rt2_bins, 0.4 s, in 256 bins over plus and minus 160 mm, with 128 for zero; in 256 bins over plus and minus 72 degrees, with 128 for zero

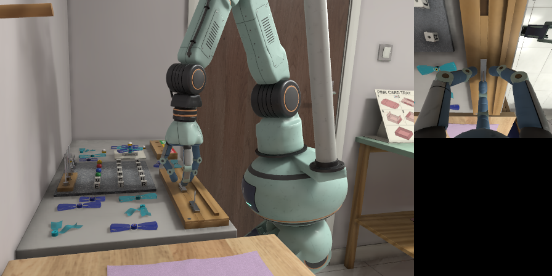R 265 197 47, 1 0 -100, -93 38 0, 26, tips 0 -21 146, 18 10 147, -18 11 147. Base. Camera 333 1022 314, -15 -97 -19, -99 14 4

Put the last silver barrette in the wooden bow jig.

0 133 123 151 128 128 126 255 128 137 124 117 122 122 139 122 122 128 128 128
